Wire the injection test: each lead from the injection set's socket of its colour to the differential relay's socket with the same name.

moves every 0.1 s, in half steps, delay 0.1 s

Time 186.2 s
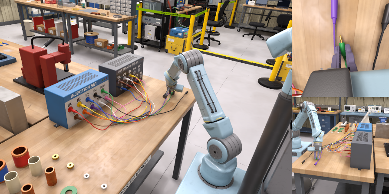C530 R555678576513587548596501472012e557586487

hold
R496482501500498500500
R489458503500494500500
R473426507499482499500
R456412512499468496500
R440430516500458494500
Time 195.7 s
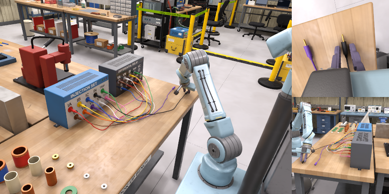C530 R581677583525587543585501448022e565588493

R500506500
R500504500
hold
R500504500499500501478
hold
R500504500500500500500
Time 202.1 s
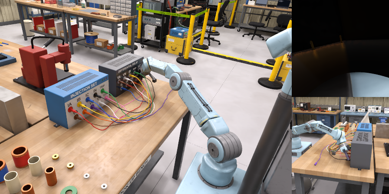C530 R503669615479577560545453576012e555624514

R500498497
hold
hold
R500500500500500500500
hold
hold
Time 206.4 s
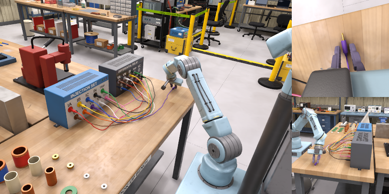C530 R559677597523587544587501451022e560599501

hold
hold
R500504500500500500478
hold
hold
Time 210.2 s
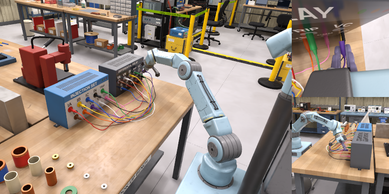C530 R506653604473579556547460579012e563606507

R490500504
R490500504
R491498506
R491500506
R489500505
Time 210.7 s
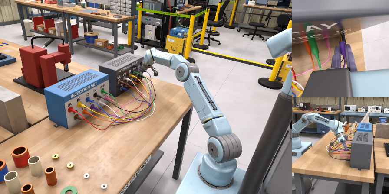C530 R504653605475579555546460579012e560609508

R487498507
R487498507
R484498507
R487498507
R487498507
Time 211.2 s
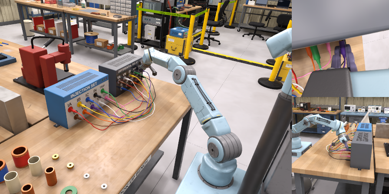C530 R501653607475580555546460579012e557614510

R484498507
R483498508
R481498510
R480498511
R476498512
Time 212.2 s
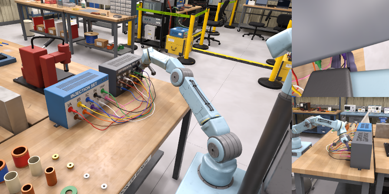C530 R500653608475580555546460579011e556617511

hold
R500498497501498501500
hold
hold
R500500500
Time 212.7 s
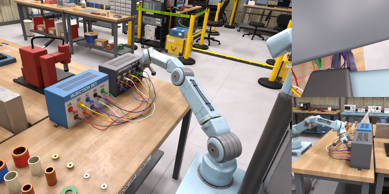C530 R500653608474579555546460579011e556616510

hold
hold
hold
R500500500500500500511
hold
hold
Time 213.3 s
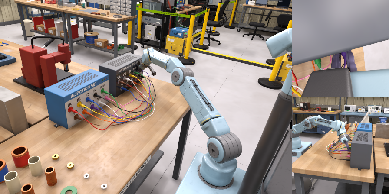C530 R500653608474579555546460579018e556616510

hold
R501498499
R506486494
R514470489
R527450468497500500500
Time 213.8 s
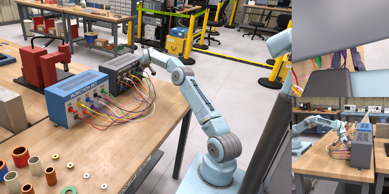C530 R500652607474579555546460579023e557613509

R540436447493502498500
R539436423487504498500
R535446407482504498528
R534452397479504495500
R533456393476504495500
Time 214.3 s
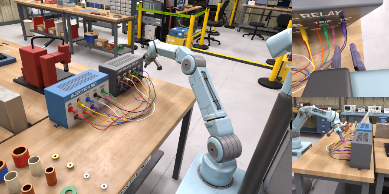C530 R510636589476585548548467582028e568588495

R528460391476504495500
R528460391475504494500
R527458390475504494500
R527460390475502494500
R530460390476502495500
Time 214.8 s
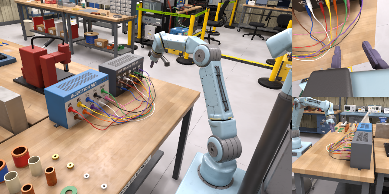C530 R519625559482594529550483585051e576572476

R528460394476502495500
R525464406476500495500
R521470418479500495500
R514480442486500497500
R508486462490500498500
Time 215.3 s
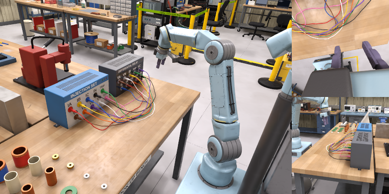C530 R526615534486598511551497586051e581565462

R505494479
R503496489
hold
hold
hold
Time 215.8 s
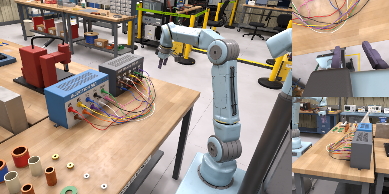C530 R527614530487599508551500586051e582564460

hold
hold
hold
hold
hold
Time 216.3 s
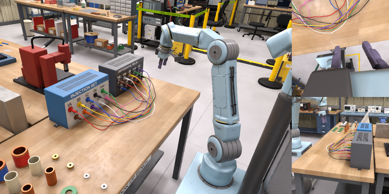C530 R527614530487599508551500586051e582564460

hold
hold
hold
hold
hold
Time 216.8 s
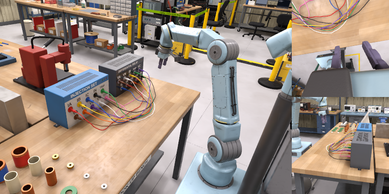C530 R527614530487599508551500586051e582564460

done
